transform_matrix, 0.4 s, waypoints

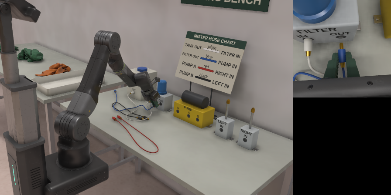R 705 129 53, 51 1 -86, 2 -100 0, 14. Base. Camera -521 -1098 774, 64 68 -36, 74 -67 3
matrix: 0.859 0.023 0.512 0.705 0.019 -1.000 0.013 0.129 0.512 -0.001 -0.859 0.053; gripper: 0.014
base: 0.000 0.000 0.000

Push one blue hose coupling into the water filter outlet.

matrix: 0.859 0.023 0.512 0.714 0.019 -1.000 0.013 0.130 0.512 -0.001 -0.859 0.054; gripper: 0.000
